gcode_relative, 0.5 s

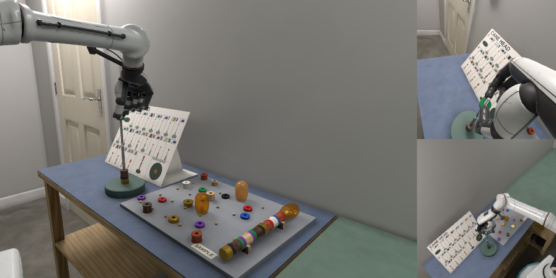R 521 285 259, -23 16 -96, 59 81 -1, 9, tips 24 44 155, 25 86 157, 9 62 94, -14 59 84, -31 58 75. Base. Camera 220 -689 429, 54 80 -24, 83 -56 0

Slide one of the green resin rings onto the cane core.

G91 G1 X-0.1 Y0.0 Z-111.7 A0.0 B0.0 C0.0 S0.0
M100 (thumb) 0.9 2.2 -0.7
M100 (index) 0.3 -2.1 -0.2
M100 (middle) 0.0 1.1 -3.6
M100 (ring) 0.1 1.0 -2.9
M100 (little) 0.6 1.0 -0.8
